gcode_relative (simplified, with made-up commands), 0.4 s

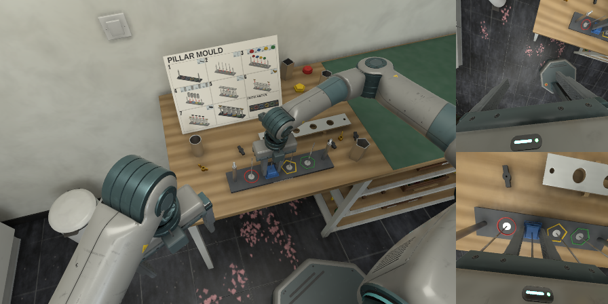R 533 -34 30, 1 -1 -100, -40 -92 0, 40. L 402 359 330, 0 0 -100, 0 -100 0, 128. Base. Camera 206 358 897, 46 -31 -83, -61 -79 -5

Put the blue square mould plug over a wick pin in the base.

T1 G91 G1 X0.4 Y-0.4 Z-0.6 A-0.1 B0.2 C0.0 S54.9
